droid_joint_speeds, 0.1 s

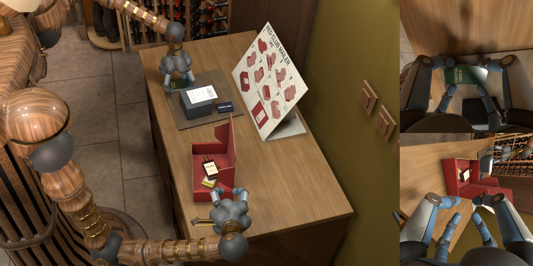R joints 57 9 -31 109 71 -111 -26, 570 -242 959, 21 84 -50, 77 17 61, 45, tips 0 -33 179, 33 0 178, 0 32 179, -33 0 179. L joints 78 77 -116 105 69 -69 -102, 550 473 828, 0 0 -100, 73 69 0, 82, tips 0 50 179, 51 1 178, -1 -52 179, -55 0 179. Torso joints 412. Base. Camera 273 -1051 2329, 15 62 -77, 97 -25 0

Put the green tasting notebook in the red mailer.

[0.00, 0.00, 0.00, 0.00, 0.00, 0.00, 0.00, 0.77, 0.000, 0.000, 0.000, 0.000, 0.000, 0.000, 0.000, 0.000, 0.000, 0.000, 0.000, 0.000, 0.00, 0.00, 0.00, 0.00, 0.00, 0.00, 0.00, 0.67, 0.000, -0.018, -0.005, -0.018, 0.002, -0.005, -0.002, 0.018, -0.004, 0.023, -0.001, -0.006, 0.000, 0.000, 0.000, 0.00]
